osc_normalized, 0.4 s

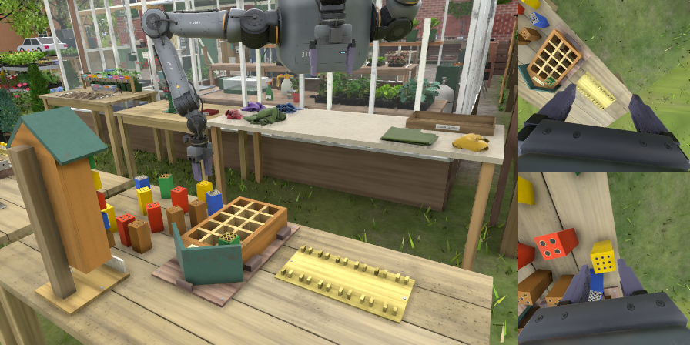R 90 -475 132, 1 0 -100, -80 60 0, 48. L 318 -40 527, 0 0 -100, 0 100 0, 94. Base. Camera 1383 -300 657, -93 3 -38, 5 100 -5

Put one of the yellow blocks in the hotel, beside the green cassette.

[0.003, -0.004, -0.254, -0.005, 0.005, -0.014, -0.45, 0.000, 0.000, 0.000, 0.000, 0.000, 0.000, -1.00, 0.000, 0.000, 0.000]
